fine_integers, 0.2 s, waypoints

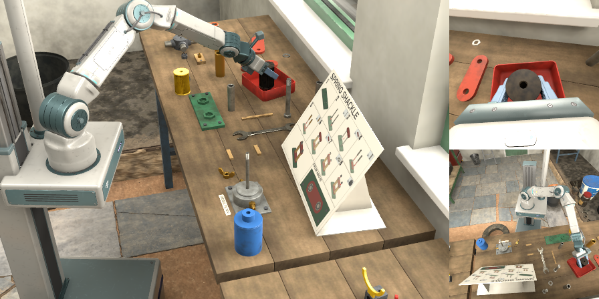R 661 504 63, 62 39 -68, 54 -84 1, 56. Base. Camera 626 -1486 1129, -6 81 -58, 100 5 -2
66129,50385,6327,-25857,-7621,-11314,5569,0,0,0

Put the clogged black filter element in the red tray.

66053,50355,5704,-25865,-7639,-11290,5066,-2,0,-2
